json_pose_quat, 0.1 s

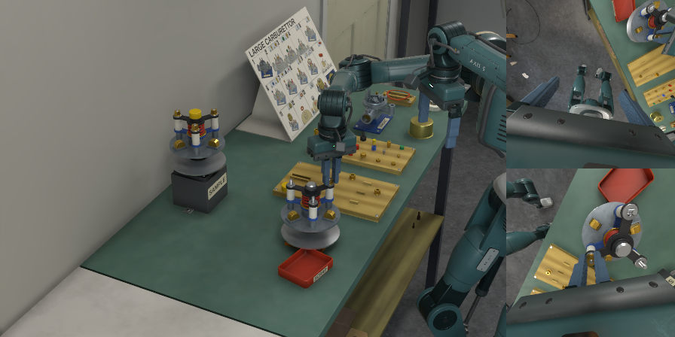R 488 -125 168, 0 1 -100, 100 6 0, 14. L 339 93 393, 0 0 -100, 0 -100 0, 110. Base. Camera 1136 1393 1198, -24 -82 -52, -96 29 -2
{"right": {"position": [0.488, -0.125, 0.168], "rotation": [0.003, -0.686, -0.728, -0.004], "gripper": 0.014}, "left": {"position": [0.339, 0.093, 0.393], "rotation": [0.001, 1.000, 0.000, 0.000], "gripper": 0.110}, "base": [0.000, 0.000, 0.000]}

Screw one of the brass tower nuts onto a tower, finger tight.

{"right": {"position": [0.491, -0.125, 0.167], "rotation": [0.002, -0.815, -0.580, -0.001], "gripper": 0.008}, "left": {"position": [0.340, 0.093, 0.393]}}
